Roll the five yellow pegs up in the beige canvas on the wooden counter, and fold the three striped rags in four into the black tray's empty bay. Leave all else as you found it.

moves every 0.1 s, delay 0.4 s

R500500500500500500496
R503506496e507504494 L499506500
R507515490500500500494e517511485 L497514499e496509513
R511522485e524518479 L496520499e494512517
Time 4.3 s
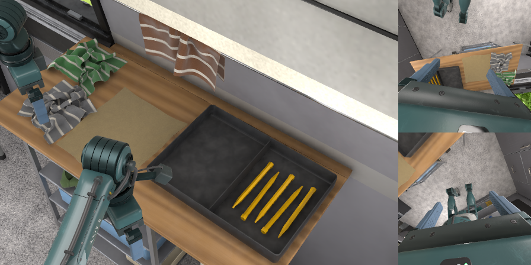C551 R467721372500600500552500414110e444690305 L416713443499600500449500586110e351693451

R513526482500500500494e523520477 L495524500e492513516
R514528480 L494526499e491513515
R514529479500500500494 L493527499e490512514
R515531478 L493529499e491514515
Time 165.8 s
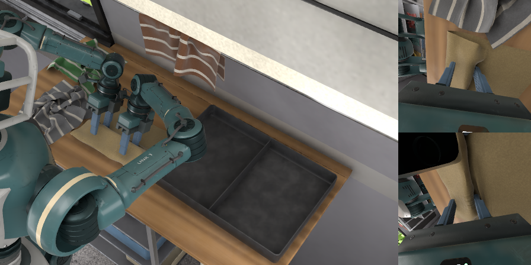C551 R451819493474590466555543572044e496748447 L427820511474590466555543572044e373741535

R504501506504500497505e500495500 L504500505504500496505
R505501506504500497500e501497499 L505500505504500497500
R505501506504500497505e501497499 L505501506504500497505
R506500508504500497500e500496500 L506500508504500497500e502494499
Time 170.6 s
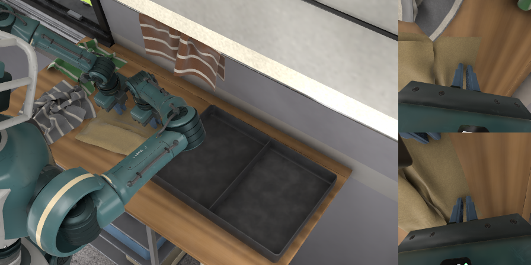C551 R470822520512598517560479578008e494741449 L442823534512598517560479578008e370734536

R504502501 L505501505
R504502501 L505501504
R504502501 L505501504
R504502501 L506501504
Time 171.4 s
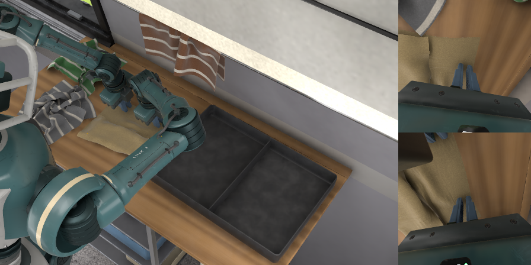C551 R472822521512598517560479578008e494741449 L446823537512598516560480578008e372735535

R504502501 L506501504
R504502501 L506501504
R504503501 L505501504
R504503501 L505501504
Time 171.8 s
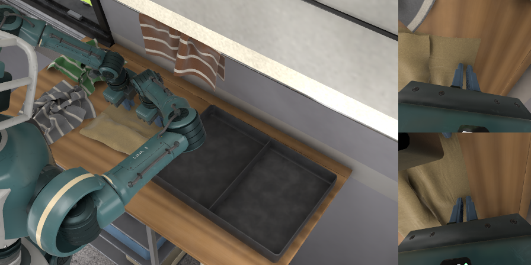C551 R474822522512598517560479578008e495742449 L448823539512598516560480578008e374736535

R504502500 L505501504
R504502500 L504501503
L502501502
L501501501
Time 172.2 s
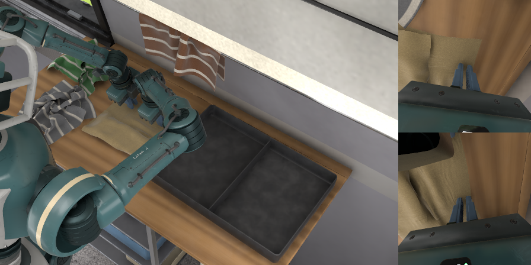C551 R475822523512598517560479578008e495742448 L450823541512598516560480578008e376737534

hold
hold
R499497499499500500506 L499494499500500500506
R496491498498500500515 L497488498499500500515
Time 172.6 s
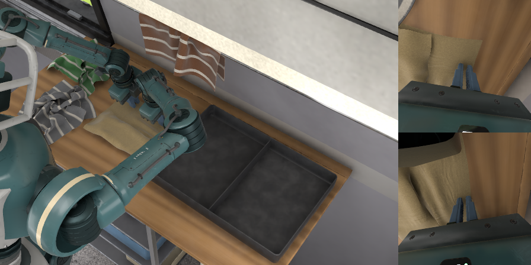C551 R476822523512598517560479578008e495742448 L451823542512598516560480578008e377738534

R494486497498500501500 L496484496498500501500
R493486495498500501520 L494485494498500501519
R492488492498500502500 L493487491498500502500
R491489488497500502523 L491489489497500502523
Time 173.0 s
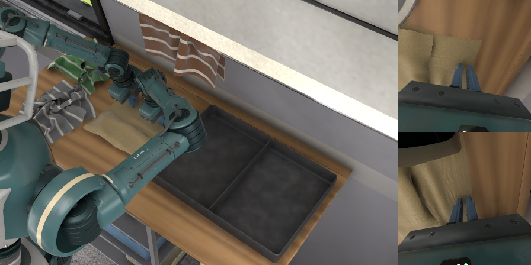C551 R476821522512598516560480578014e495742448 L451822541512598516560480578015e376737534

R489490486497500503500 L489490486497500502500
R487491484496500503524 L487491483497500503524e492491501
R486493482496500503500 L486493481496500503500e495490500
R486495481496500503520 L486495481496500503520e493494501
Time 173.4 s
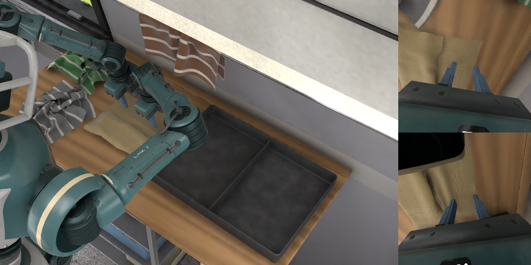C551 R472815519510599513560484578043e495739448 L448816538510599513560484578043e374734534

R486498482497500503500 L486499482496500503500e494497501
R487500483497500502514 L487501483497500503514
R488502484497500502500e501498499 L489502484497500502500
R489503485497500502509e500498500 L489503485497499502509
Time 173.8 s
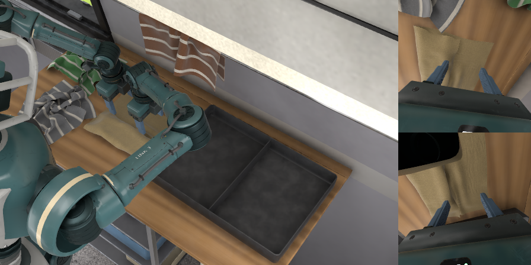C551 R466812512506600507560491579076e497736445 L443812531506599508561490579076e370730535

R490504486497500502500e501500499 L489505487497500502500
R491505488497500502500 L491505489498500502500
R494503493 L495503493
L498501498499500501500
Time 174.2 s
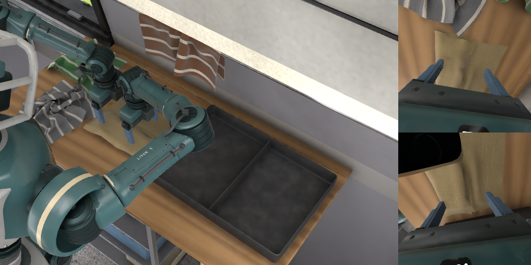C551 R461812505503600503561496579098e499735444 L437812523503600503561496579098e368729535

R500500500 L500500500
hold
R500501500
R500503500 L500503500
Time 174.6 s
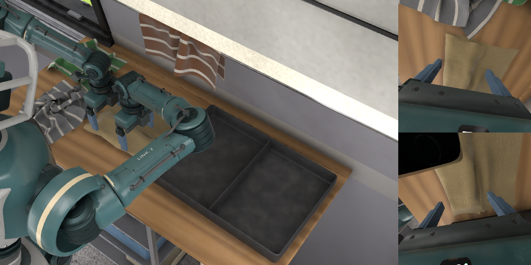C551 R458813501501600500561500579101e499735443 L434814519500600501561499580101e367729536

R500506500 L500506500
R500510499 L499510499
R499512499 L499512498
R499513499 L499513498
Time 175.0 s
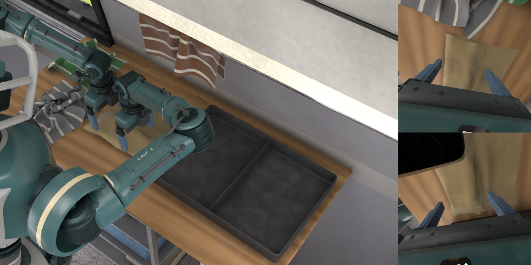C551 R458813501501600500561500579101e499735443 L434814519500600500561500580101e367730536

R499513499 L499513499
R499510500 L499510499
R500507500 L499507499
R500504500 L500504500
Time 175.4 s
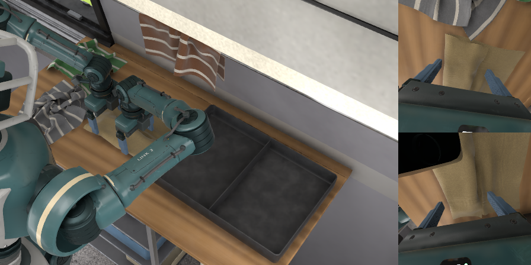C551 R458818500501600500561500579101e499737444 L434818519500600500561500580101e367732536

hold
R500500500
hold
R500500500500500500495 L500500500500500500495
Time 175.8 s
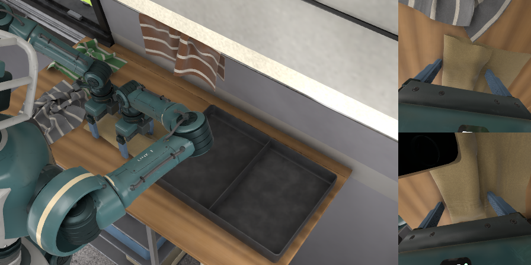C551 R457822500501600500561500579101e499740444 L433822518500600500561500580101e368734536

R499500499 L499500499
R498500498500500500493 L498500498500500500491
R498500497 L498500497
R498500497500500500494 L498500497500500500494
R498500497 L498500498
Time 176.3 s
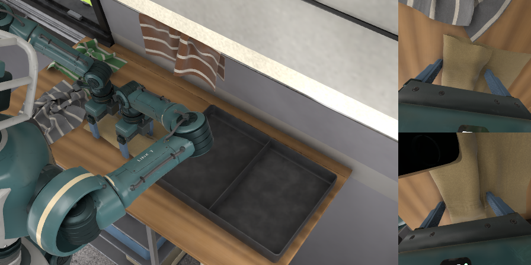C551 R457822500501600500561500579097e499740444 L433822518500600500561500580099e368735536

R498500497500500500494 L498500498500500500493
R498500498 L498500498
R498500498500500500495 L498500497500500500494
R498500497 L498500497
